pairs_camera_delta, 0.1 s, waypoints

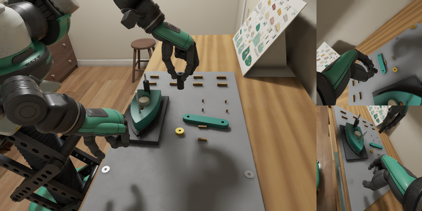R -103 95 472, 8 79 60, 79 -42 45, 25, tips 15 19 125, 15 75 126, 6 43 74, -10 40 66, -21 39 59. L 58 -83 555, 10 79 60, -98 -1 18, 11, tips 15 -33 124, 24 -56 125, 6 -60 125, -10 -41 56, -22 -41 51. Base. Camera 442, -9 -80 -60

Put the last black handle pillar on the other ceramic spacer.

R: position x=+0 y=+0 z=+0 rotation rx=+0.1 ry=+0.5 rz=+0.2 grip=+1 thumb thumb_x=-1 thumb_y=+0 thumb_z=+0 index index_x=+0 index_y=+0 index_z=+0 middle middle_x=+0 middle_y=+0 middle_z=+0 ring ring_x=+0 ring_y=+1 ring_z=-1 little little_x=+0 little_y=+0 little_z=-1 | L: position x=-49 y=-7 z=-15 rotation rx=-0.1 ry=-2.5 rz=-1.0 grip=-11 thumb thumb_x=+1 thumb_y=-10 thumb_z=-3 index index_x=-1 index_y=+5 index_z=-1 middle middle_x=+0 middle_y=+4 middle_z=-2 ring ring_x=+0 ring_y=+0 ring_z=+0 little little_x=+0 little_y=+0 little_z=+0 | base forward=+1 left=-1 turn_left=-0.1
